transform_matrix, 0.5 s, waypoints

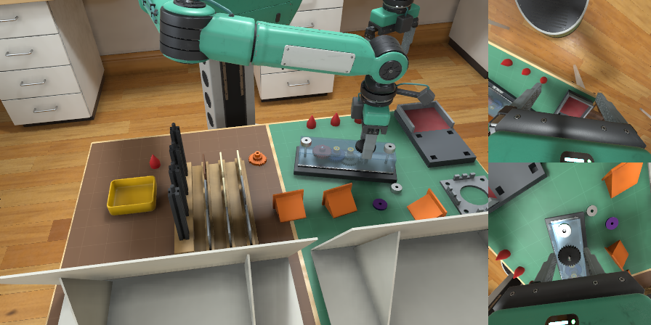R 643 23 75, 0 -1 -100, 82 -57 0, 54. L 451 218 153, 0 0 -100, 0 100 0, 110. Camera 1158 -494 673, -67 29 -68, 43 90 -5
right matrix: 0.571 0.821 -0.001 0.643 0.821 -0.571 -0.006 0.023 -0.005 0.003 -1.000 0.075; gripper: 0.054
left matrix: -1.000 -0.001 -0.003 0.451 -0.001 1.000 -0.001 0.218 0.003 -0.001 -1.000 0.153; gripper: 0.110

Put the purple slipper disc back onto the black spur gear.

right matrix: 0.571 0.821 -0.001 0.666 0.821 -0.571 -0.007 0.015 -0.006 0.003 -1.000 0.103; gripper: 0.044
left matrix: -1.000 -0.001 -0.002 0.451 -0.001 1.000 0.000 0.218 0.002 0.000 -1.000 0.153
